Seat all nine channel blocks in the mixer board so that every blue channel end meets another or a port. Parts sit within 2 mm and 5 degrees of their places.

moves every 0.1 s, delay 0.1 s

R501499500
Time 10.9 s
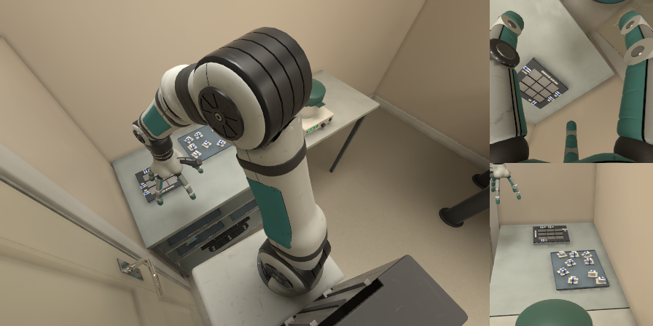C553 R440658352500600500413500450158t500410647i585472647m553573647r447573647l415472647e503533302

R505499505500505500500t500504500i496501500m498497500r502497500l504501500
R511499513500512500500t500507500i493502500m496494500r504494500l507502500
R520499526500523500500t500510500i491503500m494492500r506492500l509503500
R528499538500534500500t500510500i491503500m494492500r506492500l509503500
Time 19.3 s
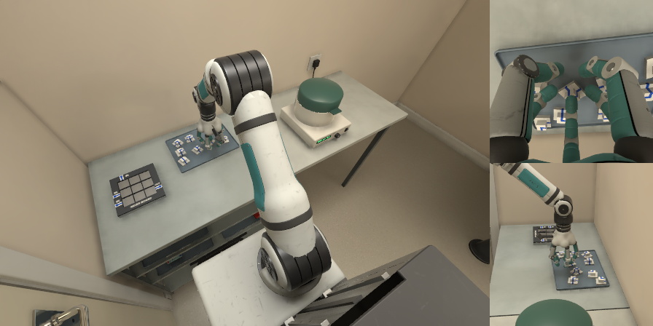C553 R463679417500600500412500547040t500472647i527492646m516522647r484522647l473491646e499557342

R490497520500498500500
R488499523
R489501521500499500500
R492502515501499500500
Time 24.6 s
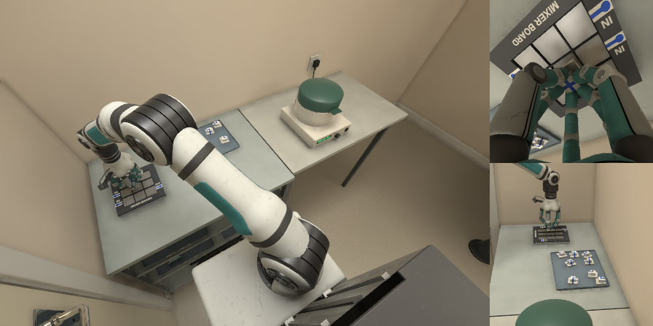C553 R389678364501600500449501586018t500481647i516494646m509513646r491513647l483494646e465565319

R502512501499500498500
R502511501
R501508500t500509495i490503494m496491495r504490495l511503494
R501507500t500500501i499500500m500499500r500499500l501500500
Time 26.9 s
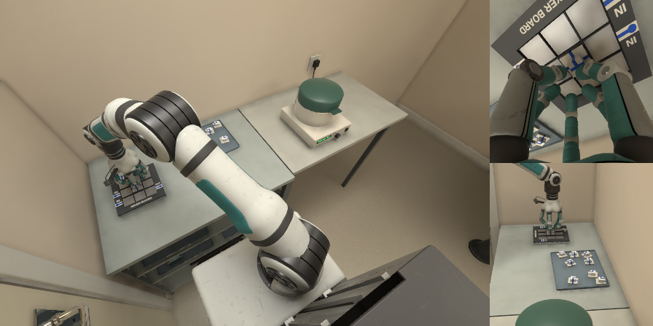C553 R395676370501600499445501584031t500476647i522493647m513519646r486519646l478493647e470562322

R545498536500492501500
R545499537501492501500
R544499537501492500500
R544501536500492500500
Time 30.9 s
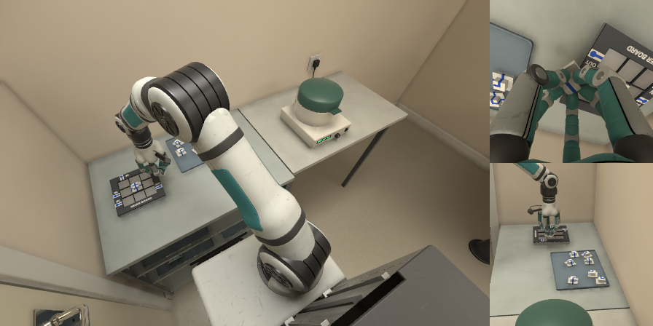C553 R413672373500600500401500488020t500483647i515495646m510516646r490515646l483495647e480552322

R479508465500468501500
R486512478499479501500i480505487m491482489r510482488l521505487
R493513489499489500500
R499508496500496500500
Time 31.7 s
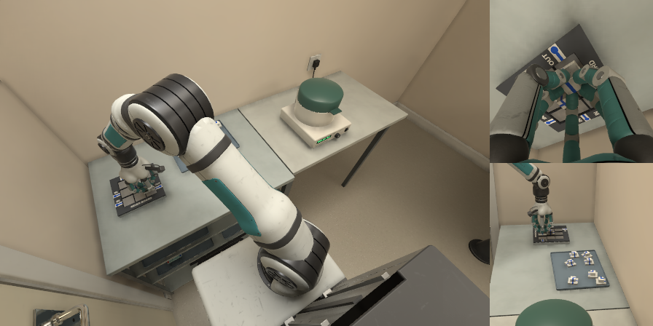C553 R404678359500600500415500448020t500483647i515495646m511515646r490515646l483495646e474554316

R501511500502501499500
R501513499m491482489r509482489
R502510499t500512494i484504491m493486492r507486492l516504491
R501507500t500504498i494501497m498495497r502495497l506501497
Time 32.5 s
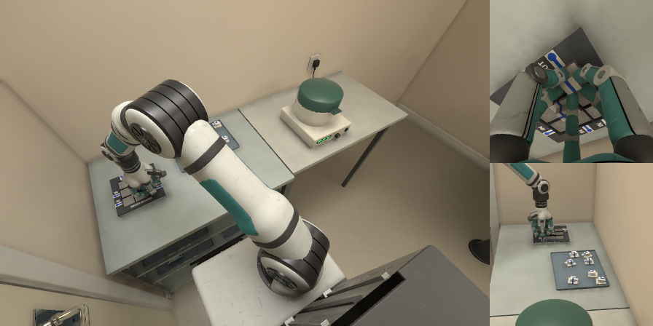C553 R404685359501600501414501449024t500481647i517495647m512517647r489517647l481495647e471557317

Rt500497499i502499499m502502499r498502499l498499499
Rt500496499i504498499m503503499r497503499l496498499
Rl496499500
Rt500498500i503499500m501501500r499501500l498499500
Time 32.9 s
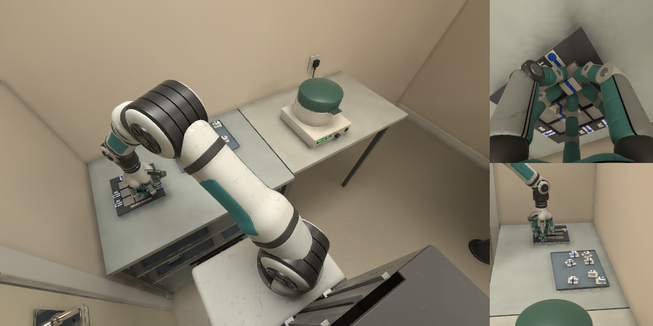C553 R404685360501600501414501449031t500478646i520493646m514520645r487520646l478493646e471557317

Rm500499501r500499501l500500501
Ri501500501m499498501
Rm499499501r500499501
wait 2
R501490500
R502481502
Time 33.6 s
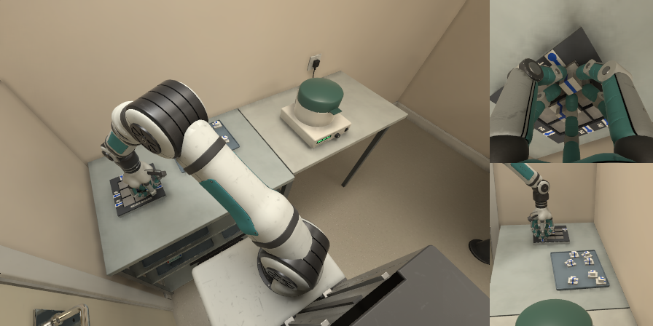C553 R404685359501600501414501449030t500477646i522493647m513519647r487519647l478493647e471557317

R510476512500498500500
R519477524500495500500t500498500i501499500m501501500r499501500l498499500
R527485537500493500500t500495500i505498500m503504500r497504500l495498500
R532494544500492500500
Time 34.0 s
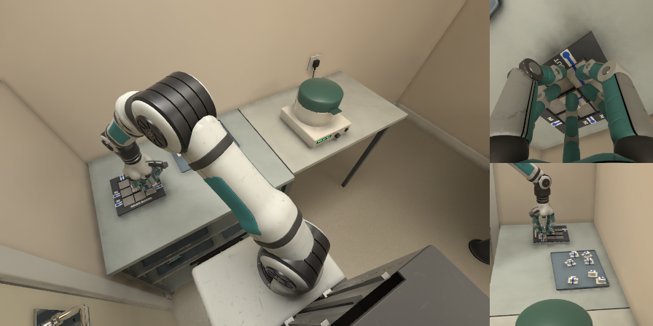C553 R408677365501600501416501446031t500476646i522493647m513519647r487519647l478493647e476553318

R535499547499492500500
R535499547500492500500
R535499547500492500500
R534499547500491500500
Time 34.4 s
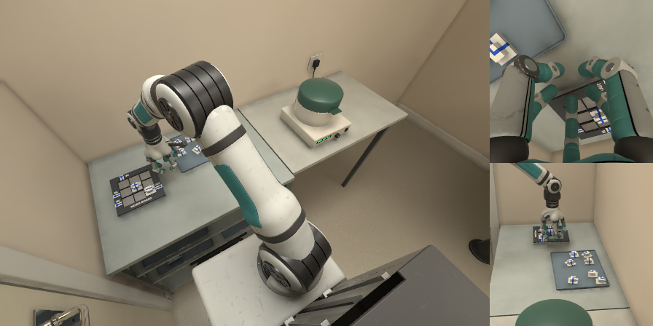C553 R424675387500600501424501435040t500472646i527491647m516523647r484523647l473492647e483555329

R534499547500491500500
R534500546500492500500
R531505542500493500500
R527511535500494500500
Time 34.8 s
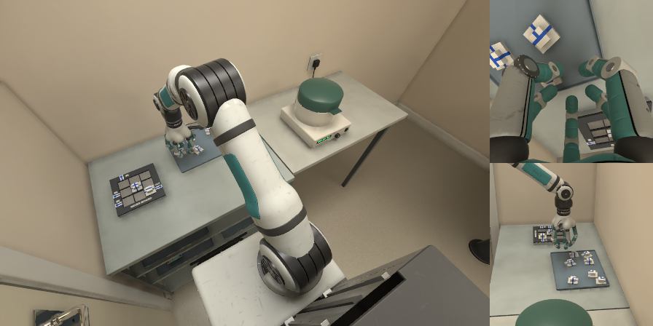C553 R436676405500600500432500427040t500472646i527491647m516523647r484523647l473491647e487558336

R517515523501496500500
R508515511501498500500
R503510503
hold
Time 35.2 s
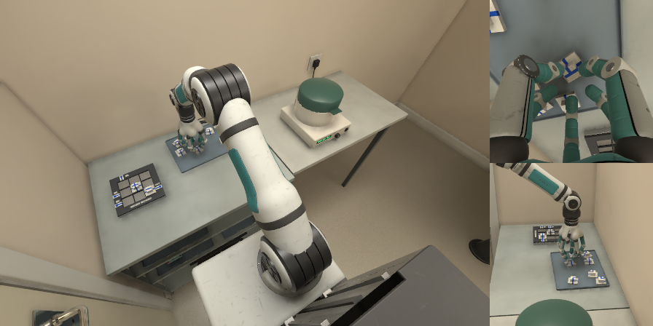C553 R443682416500600500437500422040t500472646i527491647m516523647r484523647l473491647e489565343

hold
hold
R501504498500500501500
R502510498
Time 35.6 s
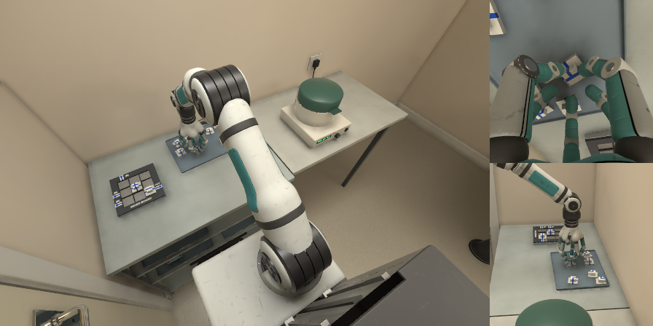C553 R443683416500600500437500422040t500472646i527491647m516523647r484523647l473491647e489565344

R502511498
R502508499t500501500i498501500m499498500r501498500l502501500
R501504499t500505500i495502500m497495500r503495500l505502500
R501502500i495502500l505502500
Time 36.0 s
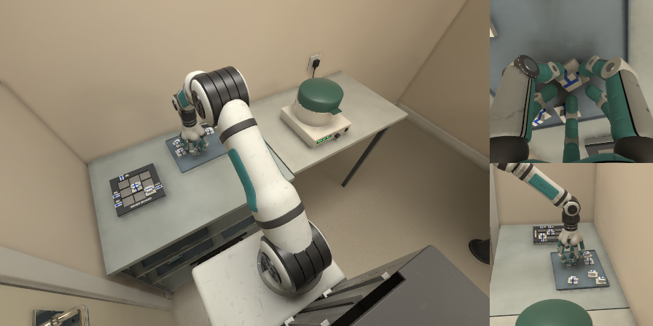C553 R444687416500600500437500422039t500473646i526492647m516522647r484522647l474492647e488566345

R501500500t500505501i494502500m497495500r503495500l506502500
Rt500505500i494502499m496495499r503495499l506502499
Rt500505500i494502500m496495500r503495500l506502500
Rt500506500i494502500m497496500r503495500l505501500
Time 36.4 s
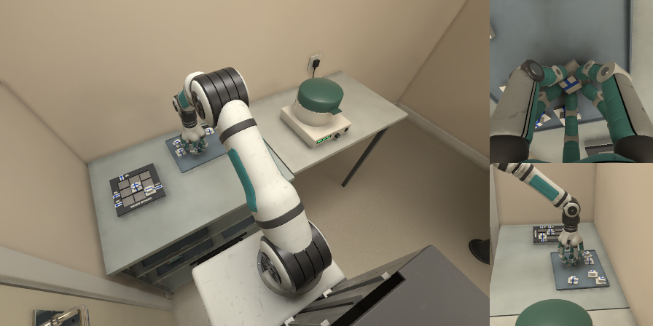C553 R444688416500600500437500422025t500479647i519494647m512516647r488516647l481494647e488566345

Rt500501500i495502500m500500499r501500500l503501500
Rt500504498i495501497m496495497r504495497l506501497
Rt500510494i487504492m491488492r508488492l513504492
Rt500515491i481506487m487482488r512482487l520506487
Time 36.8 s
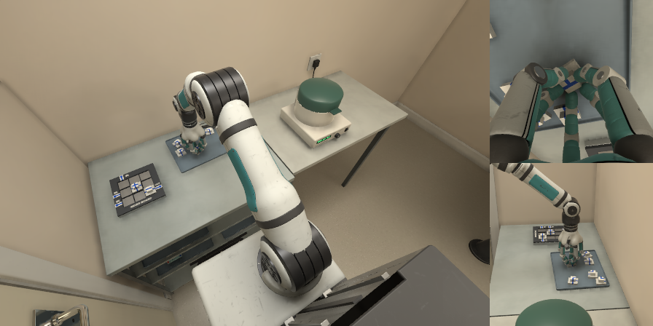C553 R444688416500600500437500422023t500480647i517495648m511516647r489516647l482495648e488566345

R501497499t500516491i480506487m488482488r512482487l521506487
R501488500
R500478499500501500500m490483488
R494467493500507500500r510483488
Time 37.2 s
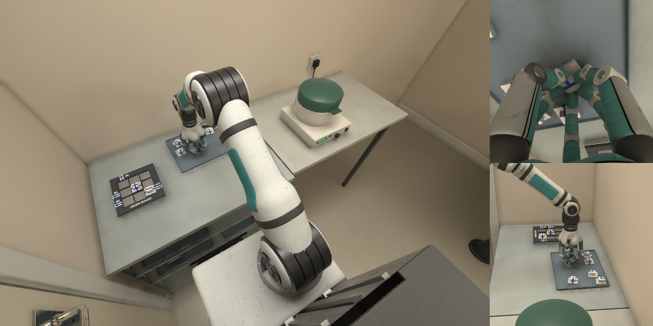C553 R444685416500600500437500422018t500482646i516495646m509514646r491514646l484495646e489564343

R485462485500514500500
R471472473500525500500
R459488463500535500500
R454497458499539500500
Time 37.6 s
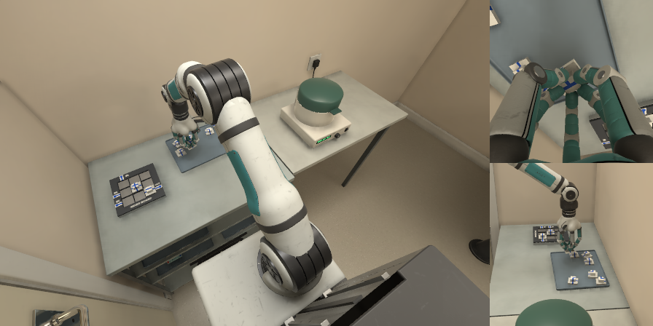C553 R436673410499600500422500438018t500482646i516495646m509514646r491514646l484495646e488558337

R454498458499540500500i480505487m491483488
R455499459500541500500
R455499459500541501500
R455499459500541501500m492483489r509483488
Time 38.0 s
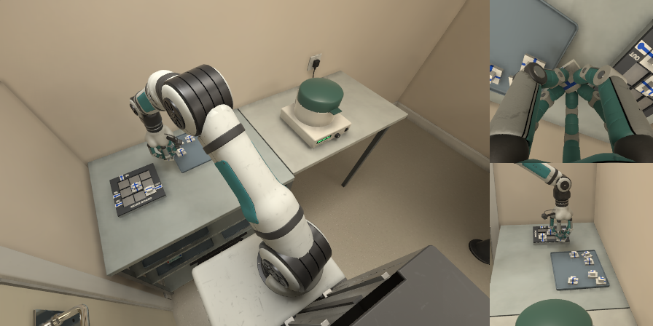C553 R414672389500600501400500500018t500481647i516495646m509514646r491514646l484495646e477558327

R455498459500540501500
R454499459500540501500
R455500459499540501500
R459503461499538500500
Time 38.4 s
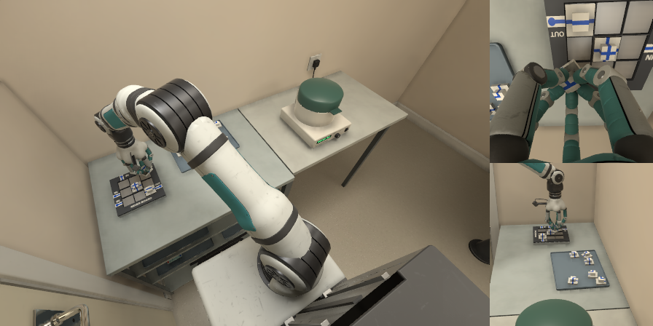C553 R394672371500600501417500556018t500481647i516495646m509513646r491514646l484495646e468562320

R464507466500533500500r508483489
R476512477500523501500
R488513489500512501500
R497509496500505501500
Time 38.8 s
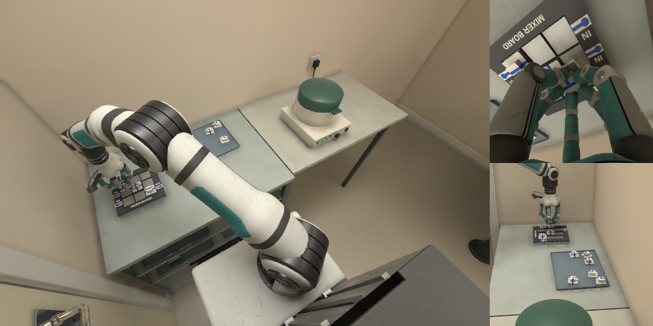C553 R381677359501600501447500585018t500481647i516495646m509513646r491513646l484495646e461568317

R500502499i480504488m493483490l521505487
hold
hold
hold
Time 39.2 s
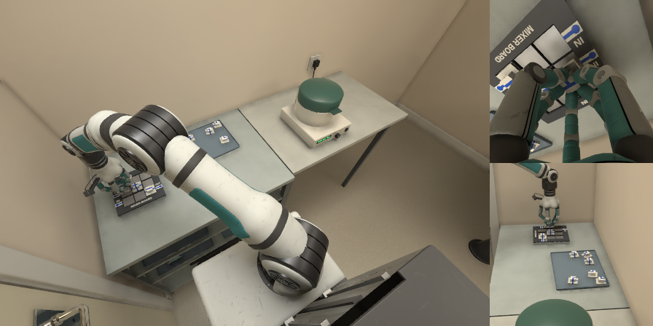C553 R380678359500600501449499586018t500481647i516495646m509513646r491513646l484495646e461568317

Rt500516491r507483490
R501502500499500500500
R501508500497500499500
R501512501
R501512501
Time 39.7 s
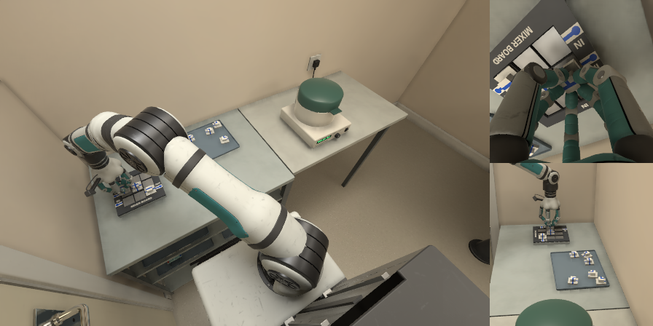C553 R380681359501600498449502586018t500481647i516495646m509513646r491513646l484495646e460570318

R501509500500500500500t500508496i489502494m497491496r503491495l511503494
R502506499t500499500i499500500m500499500r500499500l501500500
R502503499i501500500m500501500r500501500l499500500
Rr500501500
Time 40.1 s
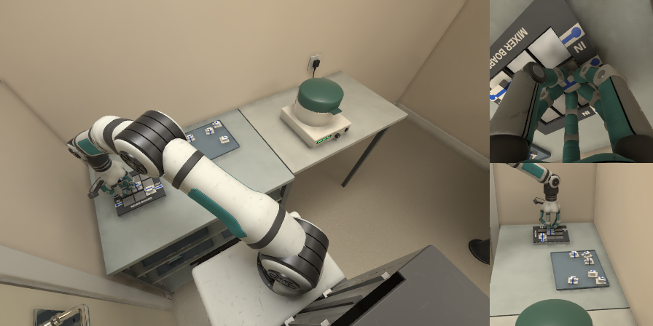C553 R380685359501600498450503586021t500479647i517494647m510514646r490514646l482494647e459573319

R501500499t500500499i500500499m501501499r499501499l500500499
Rt500499499i501500499l499500499
Rt500497500i503499500m503502500r497502500l497499500
Rt500497500i503499500m503502500l497499500
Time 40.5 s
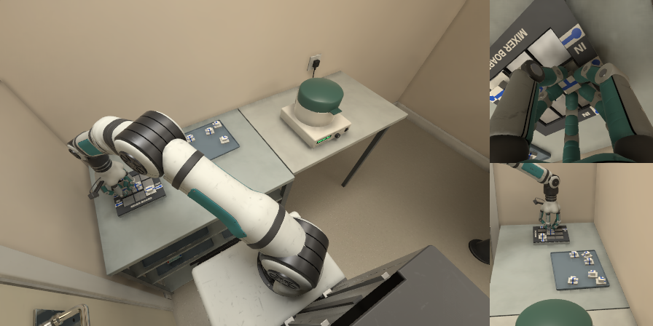C553 R380685359501600498449503586024t500478647i519494646m511516646r489516646l481494646e459573319

Rt500499500i502499500m501502500r499502500
Rm500501500r500501500
Rt500501500
hold
Rl498499501
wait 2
R501489500
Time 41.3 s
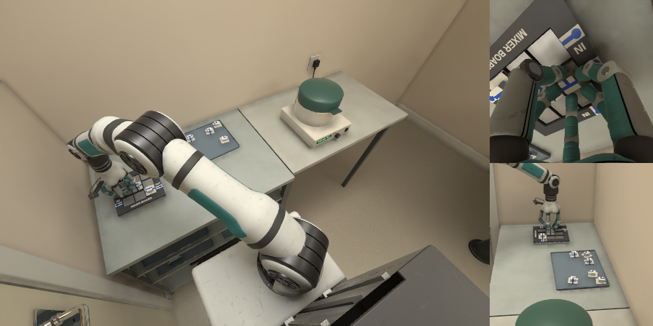C553 R380685359501600498449503586028t500477647i521493646m512517646r488517646l480493646e459573319

R503480502
R511475511i501500500m501500500r499501500
R521477523500499500500t500498500i502499501m502502501r498502501l498499500
R531485535500498500500t500495500i506498501m504505501r496505501l495498500
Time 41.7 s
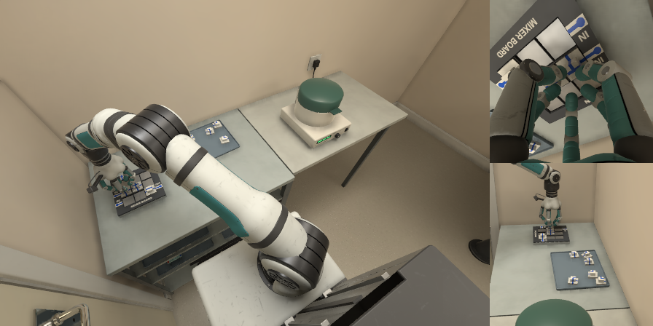C553 R382677362501600498449502586028t500477647i521493646m512517646r488518646l478493647e461570319

R537494542501498501500i505498500
R539498545501498501500
R539499545
R539499544501498500500i501500500
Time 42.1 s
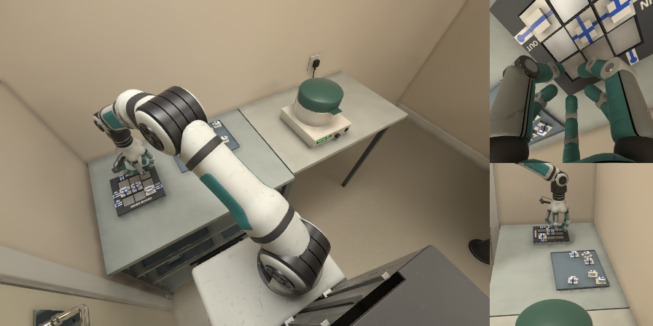C553 R399675383500600498447501585039t500472647i526491646m516522647r484522647l474491647e470565328

R539499544501498500500
R540499544501498500500
R539500544501498500500
R535505540
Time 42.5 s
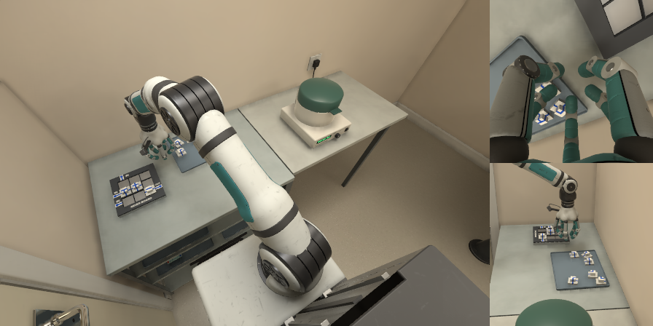C553 R416675402500600500444500583039t500472647i526491646m516522647r484522647l473491647e478566336

R530512534501499500500
R520516522
R510515510
R503509502
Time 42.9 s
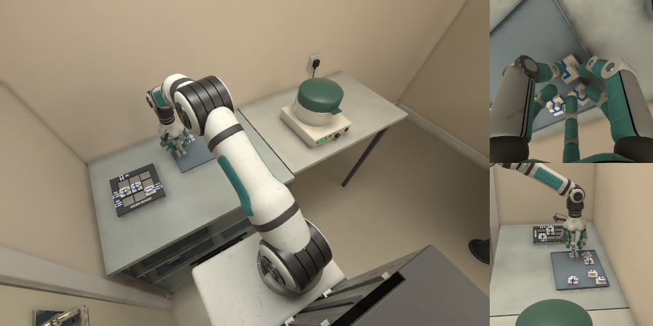C553 R424682412500600500443500582039t500472647i526491646m516522647r484522647l473491647e480570342

hold
hold
hold
R502505500
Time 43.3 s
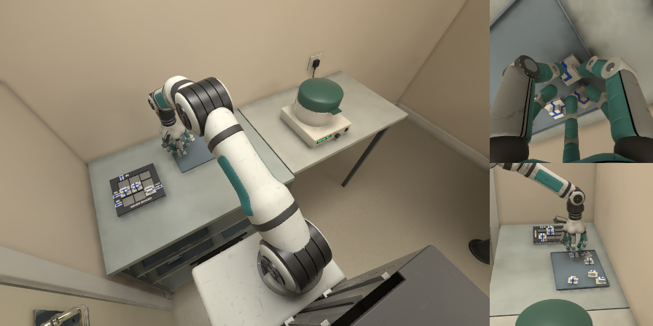C553 R424683413500600500443500582039t500472647i526491646m516522647r484522647l473491647e480571342

R502511500
R502512499
R501508499t500502500i499500500m499498500r501498500l502501500
R501504499t500505500i496501500m497496500r503495500l505502500
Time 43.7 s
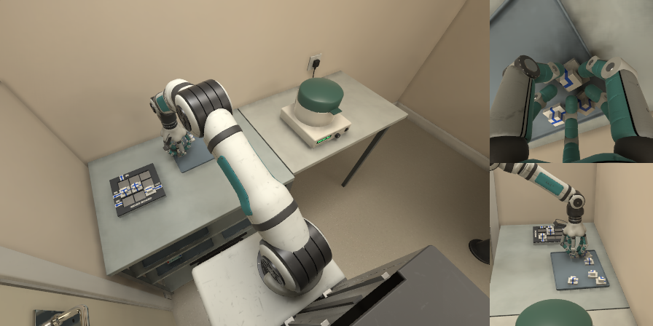C553 R425687413500600500443500582039t500473647i526491646m516522647r484522647l474491647e479573343

R501501500t500505500m497496500l505502500
R501500500t500505500i496502500m497495500r504495500l505502500
Rt500505500i495502500m497495500r504495500l505502500
Rt500505500m497495500r504495500l505502500
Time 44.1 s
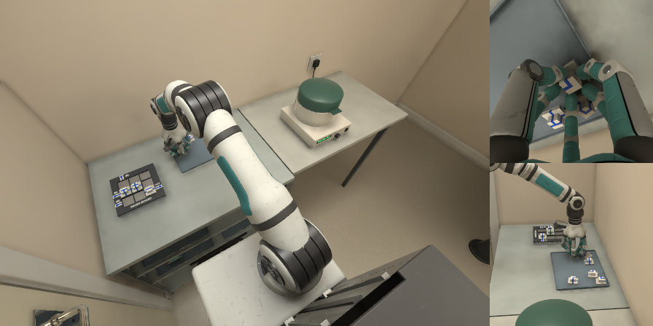C553 R425688413500600500443500582027t500478647i522493647m513517647r487517647l479493647e479573343

Rt500505500i495501500m496495499r504495499l506502499
Rt500500499i495501500m499499499r501499499l506502499
Ri495502500l501500500
Rt500505498i496501498m496495497r504494497l504501498
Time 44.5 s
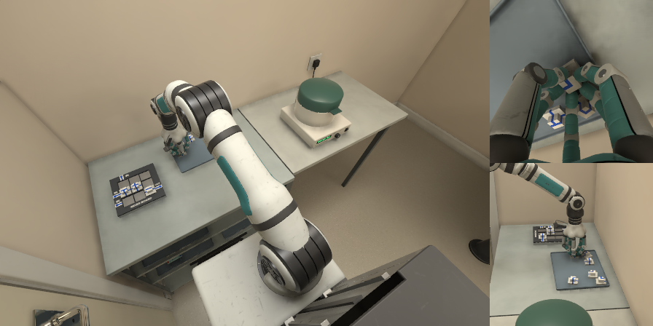C553 R425688413500600500443500582024t500480647i518494647m512516647r489516648l483495647e479573343

Rt500511495i489503493m491488493r509487492l512504493
R501497500t500513494i486504491m489485491r511484490l516505490
R501489500m491486492
R500479499500499500500m492487492r509486491
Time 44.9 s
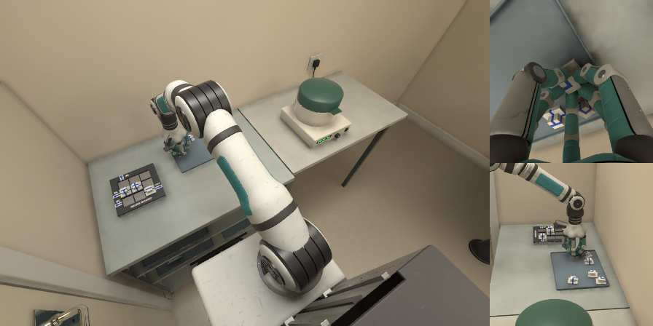C553 R425687413500600500443500582019t500481647i517495646m510514646r491514647l484495646e479573343

R495468494500495500500t500513494r508486492l515504492
R487462487500489500500
R474471476500478500500
R463486466500468500500
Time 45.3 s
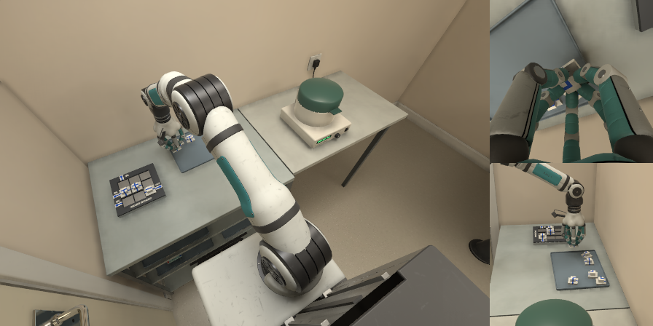C553 R418673407500600500429500571019t500481647i517495646m510514646r491514647l484495646e479566337

R457496461500463500500i485504491m492486491r508485490l516505490
R457498460500462500500t500515492i483505490m491485490r509483489l518505489
R457499460500462500500t500516491i482506488m490483488r510482487l520506487
R457499460500463500500t500517491i481506488m489482488r511481487l521506487
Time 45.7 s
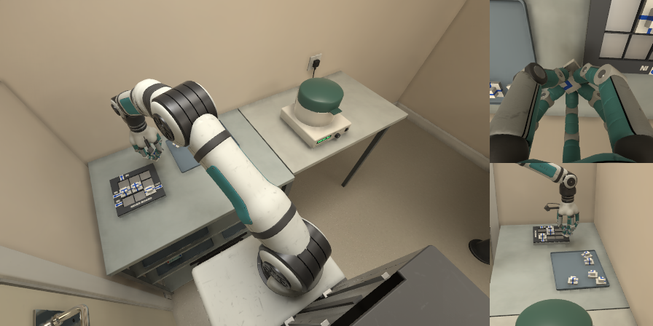C553 R399672390500600501402500522018t500481647i517495646m509514646r491514647l484495646e471567330

R457499461499463500500r510481487
R458499461499463500500
R461503464500466501500
R466507468500470501500
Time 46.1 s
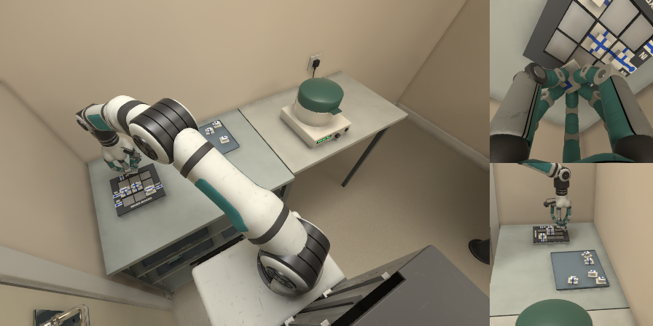C553 R383673375501600500403501474018t500481647i516495646m509513646r491513647l484495646e464571325

R478512479500480500500
R489514489500490500500
R497509496500496501500m491482489r509481488l521505487
hold
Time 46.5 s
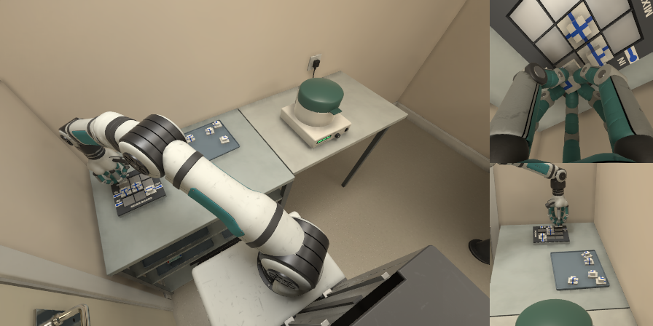C553 R374678367501600501413501450018t500481647i516495646m509513646r491513647l484495646e458578321

hold
hold
R501505500500500499500i480505488
R501511499
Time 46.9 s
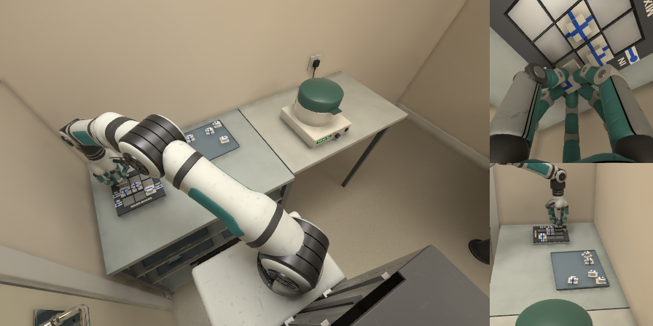C553 R374679367500600501414501450018t500481647i516495646m509513646r491513647l484495646e457579321

R501513499500500499500
R501509499t500513493i485504491m493486491r507485491l516504490
R502507499t500505498i495501497m498495497r502495497l506501497
R502505500t500499500i501500500m500501500r500501500l499500500
